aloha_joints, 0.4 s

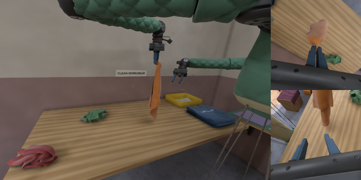R joints 66 47 -79 103 115 -69 -73, 691 -101 341, -33 63 -70, 88 47 0, 48. L joints 93 49 -91 122 91 -86 -87, 656 145 493, 3 -6 -100, -34 94 -7, 5. Torso joints 936. Base. Camera -72 625 531, 87 -40 -28, -40 -91 7
[1.616, 0.852, -1.580, 2.128, 1.586, -1.502, -1.515, 0.04, 1.151, 0.829, -1.377, 1.802, 2.010, -1.205, -1.273, 0.43, 0.936, 0.000, 0.000, 0.000]

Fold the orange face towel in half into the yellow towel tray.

[1.608, 0.846, -1.569, 2.132, 1.599, -1.508, -1.700, 0.02, 1.162, 0.783, -1.375, 1.785, 2.016, -1.254, -1.307, 0.41, 0.936, 0.000, 0.000, 0.000]
